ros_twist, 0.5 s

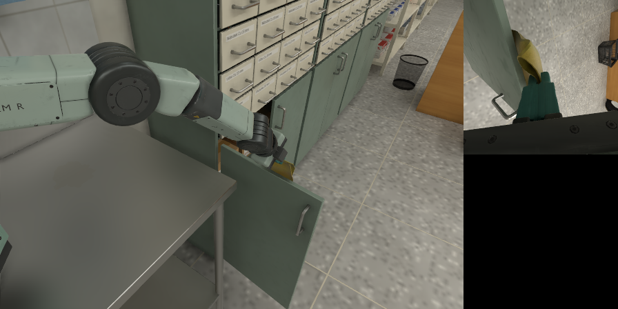R 347 -721 843, 42 -50 -76, 49 -58 65, 3. Camera -292 -459 1407, 76 -14 -63, -17 -99 2

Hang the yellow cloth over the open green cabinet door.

twist: {linear: {x: -0.057, y: 0.064, z: -0.082}, angular: {x: 0.34, y: 0.29, z: -0.01}}
gripper: {position: 0.006}
